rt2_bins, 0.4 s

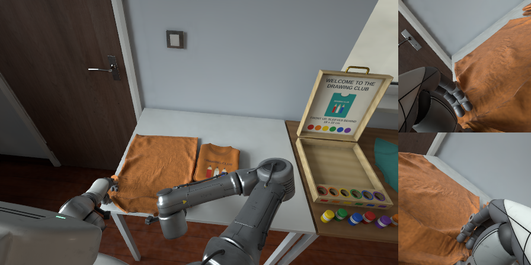R 464 -110 25, 27 1 -96, 96 4 27, 30, tips 15 28 134, 25 74 136, 6 73 136, -11 74 132. L 455 167 26, 27 1 -96, -96 -4 -27, 28, tips 15 -29 134, 26 -73 136, 8 -72 135, -11 -75 133. Base. Camera 25 -223 863, 71 7 -70, 13 -99 4

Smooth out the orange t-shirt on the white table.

0 128 128 128 128 128 128 153 128 129 129 127 129 128 128 131 128 128 131 128 128 128 128 128 128 128 154 129 127 128 128 128 128 127 127 127 128 130 127 128 128 128
